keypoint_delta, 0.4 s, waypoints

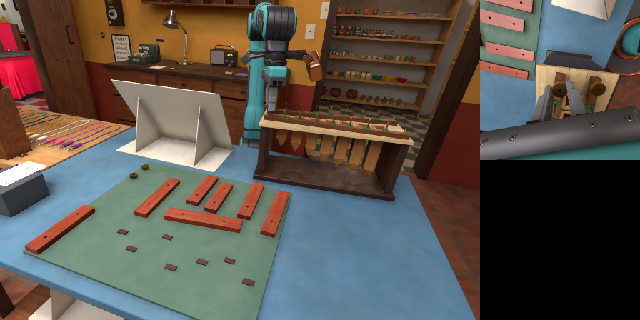R 104 225 791, 0 100 0, -12 0 99, 24. Base. Camera 1248, 2 47 88, 100 -4 0

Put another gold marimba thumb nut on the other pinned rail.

R499510499500500507502500495 B500500500
